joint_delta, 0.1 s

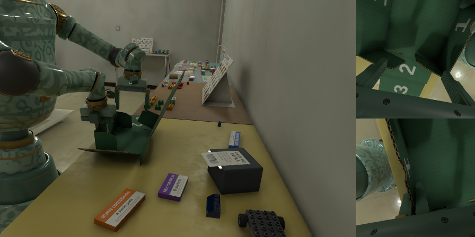R joints 73 26 -99 108 85 -85 21, 382 -46 807, 4 13 -99, 100 0 4, 3. L joints 63 25 -67 99 108 -128 27, 448 103 878, -4 1 -100, -99 -11 4, 105. Torso joints 325. Base. Camera 717 -823 1176, -8 94 -33, 99 10 5

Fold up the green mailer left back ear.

R496498499493496502506497 L521493508458535492467501 B500500500
